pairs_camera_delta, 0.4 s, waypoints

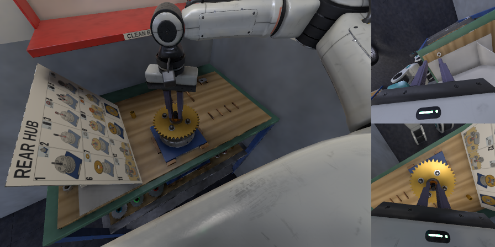R -35 -33 469, 0 62 79, -99 -9 7, 21. L -427 115 261, 10 60 79, -16 -77 61, 36. Base. Head -24 52. Camera 500, 0 -62 -79

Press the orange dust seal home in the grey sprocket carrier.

R: position x=+0 y=+11 z=+14 | base forward=+0 left=+0 turn_left=+0.0 | head pan=+0.1 tilt=+0.0
